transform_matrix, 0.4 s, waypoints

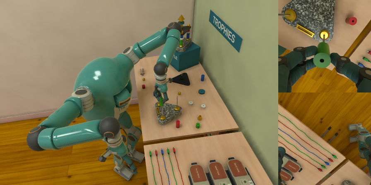R 432 -382 307, 0 1 -100, -99 14 0, 126, tips 0 -75 146, 12 74 147, -12 74 147. L 363 98 216, -1 0 -100, 91 -42 0, 17, tips 0 16 145, 12 -19 146, -12 -19 146. Base. Camera 791 -642 1056, -47 58 -66, 83 54 -11
right matrix: -0.141 -0.990 0.003 0.432 -0.990 0.141 0.008 -0.382 -0.008 -0.002 -1.000 0.307; gripper: 0.126; thumb: 0.000 -0.075 0.146; index: 0.012 0.074 0.147; middle: -0.012 0.074 0.147
left matrix: 0.419 0.908 -0.006 0.363 0.908 -0.419 -0.001 0.098 -0.003 -0.005 -1.000 0.216; gripper: 0.017; thumb: 0.000 0.016 0.145; index: 0.012 -0.019 0.146; middle: -0.012 -0.019 0.146
base: 0.000 0.000 0.000

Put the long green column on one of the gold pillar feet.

right matrix: -0.141 -0.990 0.003 0.433 -0.990 0.141 0.008 -0.382 -0.008 -0.002 -1.000 0.307
left matrix: 0.419 0.908 -0.004 0.363 0.908 -0.419 -0.001 0.098 -0.002 -0.004 -1.000 0.161; gripper: 0.003; thumb: 0.000 0.005 0.141; index: 0.012 -0.010 0.143; middle: -0.012 -0.011 0.143
